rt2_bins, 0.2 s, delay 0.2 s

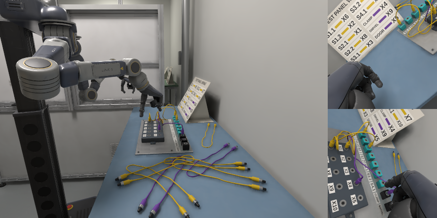R 421 -289 175, 0 0 -100, 91 42 0, 71, tips 15 -12 123, 15 105 124, 7 43 74, -10 40 66, -21 39 60. L 420 291 176, 0 0 -100, -91 42 0, 29, tips 18 -18 119, 15 -81 122, 6 -44 74, -10 -40 66, -21 -39 60. Base. Camera 190 -1059 405, 34 90 -26, 93 -36 -1

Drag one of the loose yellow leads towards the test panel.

0 128 128 128 128 128 128 65 128 128 128 128 128 128 128 128 128 128 128 128 128 128 128 128 128 128 128 128 128 65 126 131 127 128 127 128 128 128 128 128 128 128 128 128 128 128 128 128
